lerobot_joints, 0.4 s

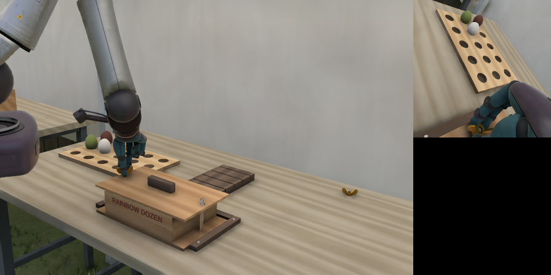R joints -5 37 -21 131 84 52 -159, 359 52 97, -1 5 -100, 34 94 5, 8, tips 12 34 124, 24 53 125, 6 60 125, -10 42 56, -22 42 51. Torso joints 736. Base. Camera 153 -1003 515, 37 88 -29, 93 -37 3
{"j1.pos": -4.7, "j2.pos": 37.0, "j3.pos": -20.8, "j4.pos": 131.2, "j5.pos": 84.1, "j6.pos": 52.2, "j7.pos": -158.5, "grip.pos": 8, "thumb_x.pos": 11.6, "thumb_y.pos": 33.7, "thumb_z.pos": 124.4, "index_x.pos": 24.4, "index_y.pos": 53.2, "index_z.pos": 125.3, "middle_x.pos": 5.9, "middle_y.pos": 59.7, "middle_z.pos": 125.5, "ring_x.pos": -10.3, "ring_y.pos": 42.3, "ring_z.pos": 56.4, "little_x.pos": -21.9, "little_y.pos": 41.7, "little_z.pos": 51.1, "t1.pos": 735.9, "forward.pos": 0.0, "left.pos": 0.0, "turn_left.pos": 0.0}

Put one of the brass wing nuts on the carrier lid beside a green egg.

{"j1.pos": -6.8, "j2.pos": 35.3, "j3.pos": -20.6, "j4.pos": 131.5, "j5.pos": 84.7, "j6.pos": 49.5, "j7.pos": -156.7, "grip.pos": 50, "thumb_x.pos": 15.3, "thumb_y.pos": 10.3, "thumb_z.pos": 123.7, "index_x.pos": 24.2, "index_y.pos": 75.6, "index_z.pos": 125.4, "middle_x.pos": 5.9, "middle_y.pos": 76.3, "middle_z.pos": 125.4, "ring_x.pos": -10.2, "ring_y.pos": 40.5, "ring_z.pos": 60.4, "little_x.pos": -20.9, "little_y.pos": 39.6, "little_z.pos": 56.1, "t1.pos": 735.9, "forward.pos": 0.0, "left.pos": 0.0, "turn_left.pos": 0.0}
